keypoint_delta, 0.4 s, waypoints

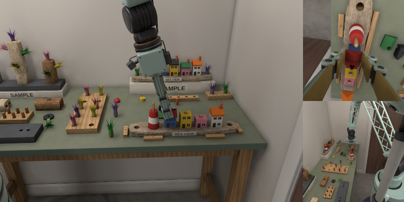R 54 441 783, 27 96 1, -4 0 100, 43. Base. Camera 544, 0 46 89, 100 1 0

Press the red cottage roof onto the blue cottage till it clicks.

R500503500500500510500500490 B500500500
